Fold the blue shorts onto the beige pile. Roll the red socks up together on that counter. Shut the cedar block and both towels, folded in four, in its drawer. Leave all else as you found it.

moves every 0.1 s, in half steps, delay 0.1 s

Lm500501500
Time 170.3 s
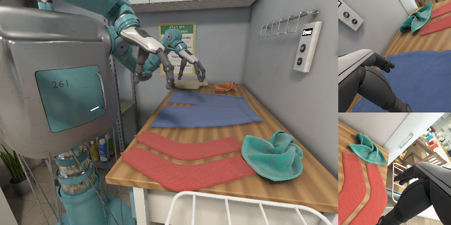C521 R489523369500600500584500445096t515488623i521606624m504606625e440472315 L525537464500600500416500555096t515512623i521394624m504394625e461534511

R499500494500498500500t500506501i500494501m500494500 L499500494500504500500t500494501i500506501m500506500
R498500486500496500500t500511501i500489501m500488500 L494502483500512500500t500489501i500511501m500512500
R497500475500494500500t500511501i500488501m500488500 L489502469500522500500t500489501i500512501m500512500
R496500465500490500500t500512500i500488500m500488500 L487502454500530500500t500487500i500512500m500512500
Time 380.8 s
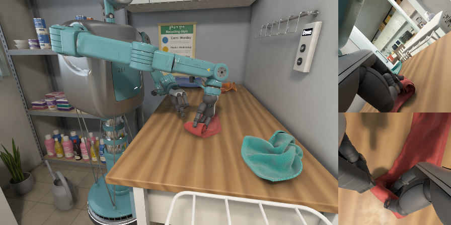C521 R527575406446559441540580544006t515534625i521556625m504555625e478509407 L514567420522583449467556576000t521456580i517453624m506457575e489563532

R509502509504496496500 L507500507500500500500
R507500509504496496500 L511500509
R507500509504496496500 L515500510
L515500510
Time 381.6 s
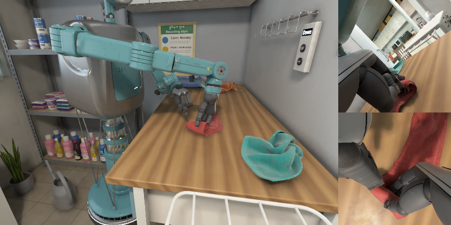C521 R529575408450563441541577548006t515534625i521556625m504555625e478509407 L518567423522583449467556576000t521456580i517453624m506457575e492562535

R495500493500502500500 L498500498
R489500489 L497498494
R484498482500504500500 L493498489
R480496478502506500500 L491496487
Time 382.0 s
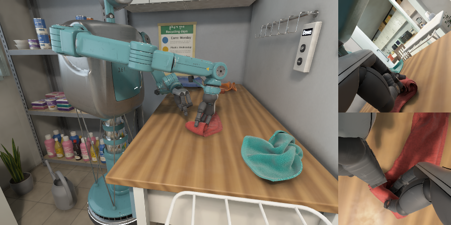C521 R527574406449563442542577547006t515534625i521556625m504555625e477508402 L517567422522583449467556576000t521456580i517453624m506457575e491562534

R482496478502508500500 L492498485
R486496482500506500500 L494498481
R491498489500506500500 L496500481
R495498493 L496500479
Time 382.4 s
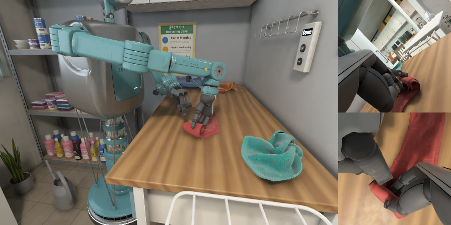C521 R524574402446564445544577546006t515534625i521556625m504555625e475508396 L516567418522583449467556576000t521456580i517453624m506457575e490562530

L499504476
L501504474
L503508476
L502510478
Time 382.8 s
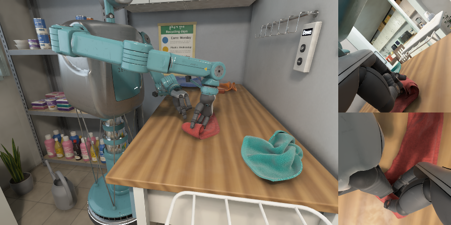C521 R523574402446564445544577546006t515534625i521556625m504555625e475508395 L516568412522583449467556576000t521456580i517453624m506457575e490562525

L502512486
L503512494
L502514498
R500502500500502498500 L500516498
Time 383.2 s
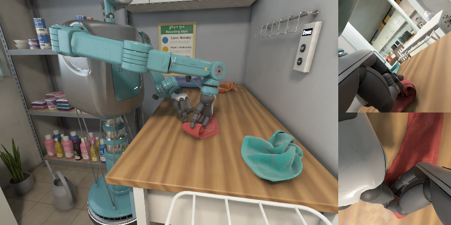C521 R523574402446564445544577546006t515534625i521556625m504555625e475508395 L517570411522583449467556576000t521456580i517453624m506457575e489562524

L500518498
R500500500500500500500 L500518498
L500516500
L500510500
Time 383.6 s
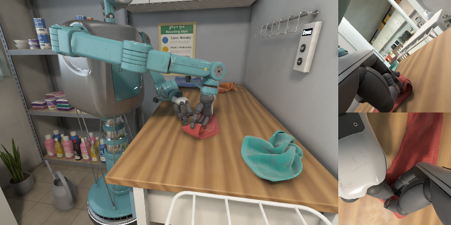C521 R523574402446564445545577546006t515534625i521556625m504555625e475508395 L516574411522583449467556576000t521456580i517453624m506457575e488563524

L500506500
hold
hold
Li500498501
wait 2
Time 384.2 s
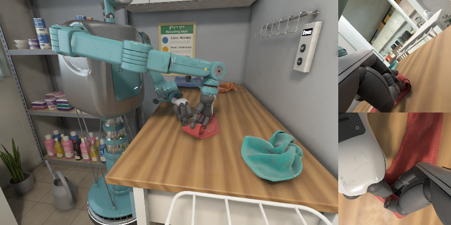C521 R523574402446564445545577546006t515534625i521556625m504555625e475508395 L516575411522583449467556576000t521456580i517452625m506457575e488563524

R498500498t500499500i500502500m500503500
R496498498t500494500i500508500m500509500
R494496495t500490500i500512500m500513500
R496494496i500511500m500511500
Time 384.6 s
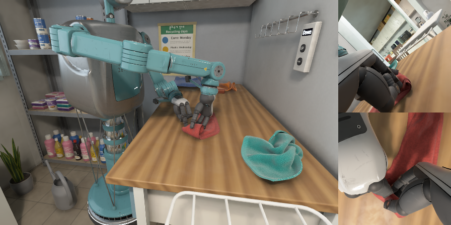C521 R523573401446564445545577546018t515530625i521563625m504562625e474508394 L516575411522583449467556576000t521456580i517451625m506457575e488563524

R498494498m500509500 Li499500500
R498496500m500507501 Li499501500
R500496502502500498500i500502500 Li500501500
R504496502504502496500i500502500m500504501
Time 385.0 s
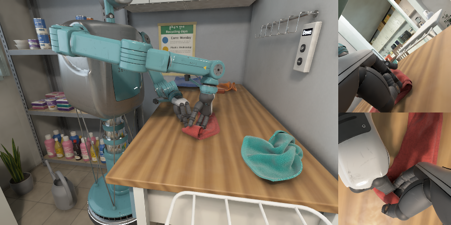C521 R522572401446564445545577546029t515525625i521569625m504569625e474507392 L516575411522583449467556576000t521456580i517451625m506457575e488563524

R509496505507502495500i500501500 Li500501500
R515496508507502495500
R517496510507504493500i500499500
R515496510507504493500m500499500
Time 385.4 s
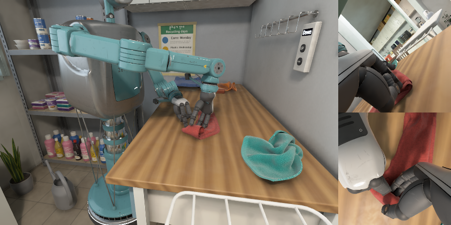C521 R525571403448569449549573548032t515524625i521570625m504572626e474507392 L516575411522583449467556576000t521456580i517453624m506457575e488563524

R508494505509502489500m500498500
R504490500514500483500m500497500
R500484498518500480500
R498480498523500476500
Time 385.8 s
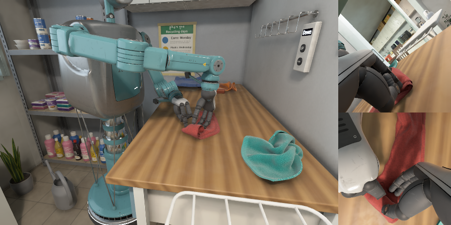C521 R527569404456579458557561555030t515524625i521569625m504570626e470506385 L516575411522583449467556576000t521456580i517452624m506457575e488563524

R496478498523500476500
R496478498523500476500
R496482498525500477500
R496488496525502477500
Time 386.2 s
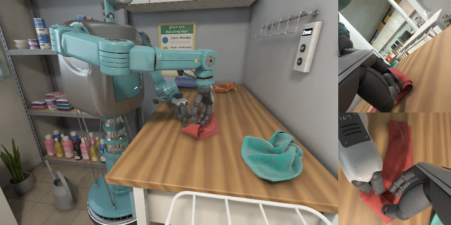C521 R527566404470591471565542563030t515524625i521569625m504569626e460508373 L516575411522583449467556576000t521456580i517452624m506457575e488563524

R495494493523502474500
R493496491523502474500
R489498489523502476500
R485500488523502476500
